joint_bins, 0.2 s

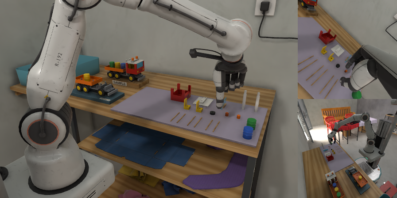R joints 46 16 99 27 62 -101, 558 -314 99, 3 2 -100, 96 27 4, 22, tips 22 36 176, 22 97 178, 9 62 105, -14 57 94, -30 55 85. Torso joints 375. Base. Camera -258 -545 465, 76 51 -40, 55 -84 -3

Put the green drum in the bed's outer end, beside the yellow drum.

140 149 99 120 145 118 40 128 128 128 128 128 128 128 128 128 128 128 128 128 128 128 128 128 128 128
